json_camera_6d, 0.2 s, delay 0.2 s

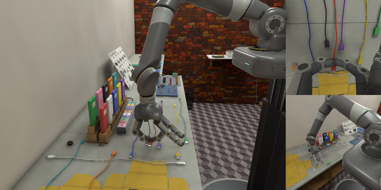R 32 190 919, 8 94 34, 98 -1 -21, 0, tips 0 -9 158, 30 124 157, 0 10 161, -30 125 157. Base. Camera 1338, -1 -94 -34
{"arm": {"position": [0.032, 0.190, 0.919], "rotation": [0.191, -0.345, 0.919, 0.978, -0.011, -0.208], "gripper": 0.000, "thumb": [0.000, -0.009, 0.158], "index": [0.030, 0.124, 0.157], "middle": [0.000, 0.010, 0.161], "ring": [-0.030, 0.125, 0.157]}, "base": [0.000, 0.000, 0.000]}

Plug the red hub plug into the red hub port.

{"arm": {"position": [0.031, 0.176, 0.936], "rotation": [0.633, -0.280, 0.721, 0.770, 0.129, -0.625], "gripper": 0.000, "thumb": [0.000, -0.003, 0.154], "index": [0.030, 0.127, 0.155], "middle": [0.000, -0.001, 0.155], "ring": [-0.030, 0.127, 0.155]}, "base": [0.000, 0.000, 0.000]}
